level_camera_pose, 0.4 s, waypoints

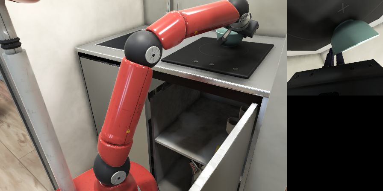R 394 226 850, 49 53 69, -70 -23 67, 8. Camera 1137, -3 50 87, 100 7 0
R599556462549553569430477567008

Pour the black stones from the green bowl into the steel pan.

R597550460549553569430476567001
